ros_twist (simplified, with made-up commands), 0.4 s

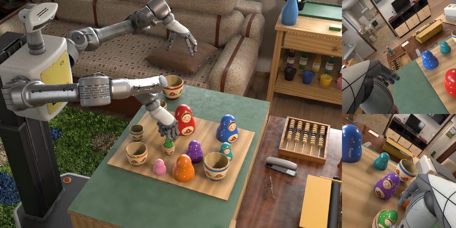R 636 -19 105, 1 0 -100, 94 -33 1, 26, tips 14 21 134, 16 81 135, 6 47 79, -11 43 70. L 582 342 315, 0 0 -100, -100 0 0, 104, tips 9 10 133, 25 -112 135, 6 -113 135, -11 -113 131. Base. Camera 1060 -1347 1297, -23 76 -61, 96 29 -1

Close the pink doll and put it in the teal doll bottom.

right_twist: {linear: {x: -0.002, y: -0.162, z: 0.016}, angular: {x: 0.00, y: 0.00, z: 0.00}}
right_gripper: {position: 0.032}
right_thumb: {thumb_x: -0.001, thumb_y: -0.010, thumb_z: 0.000}
right_index: {index_x: 0.000, index_y: 0.012, index_z: 0.000}
right_middle: {middle_x: 0.000, middle_y: 0.000, middle_z: 0.000}
right_ring: {ring_x: 0.000, ring_y: 0.000, ring_z: 0.000}
left_twist: {linear: {x: -0.001, y: 0.001, z: 0.000}, angular: {x: 0.00, y: 0.00, z: 0.00}}
left_gripper: {position: 0.104}
left_thumb: {thumb_x: 0.000, thumb_y: 0.000, thumb_z: 0.000}
left_index: {index_x: 0.000, index_y: 0.000, index_z: 0.000}
left_middle: {middle_x: 0.000, middle_y: 0.000, middle_z: 0.000}
left_ring: {ring_x: 0.000, ring_y: 0.000, ring_z: 0.000}
cmd_vel: {linear: {x: 0.000, y: 0.000}, angular: {z: 0.000}}
